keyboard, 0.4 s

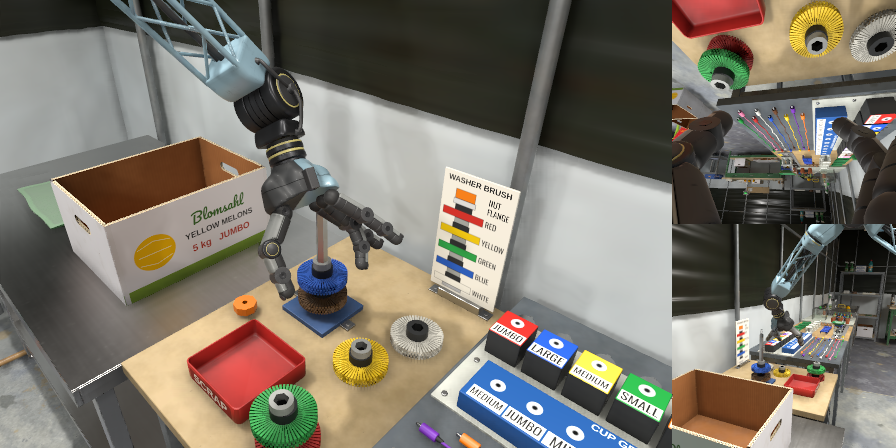R -16 445 603, 32 81 -49, 85 -1 53, 111, tips 0 -69 176, 30 123 159, 0 65 178, -30 124 157. Camera 664, 0 51 86, 100 0 0

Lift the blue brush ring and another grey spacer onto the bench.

> d19 r31 w90 q7 x1
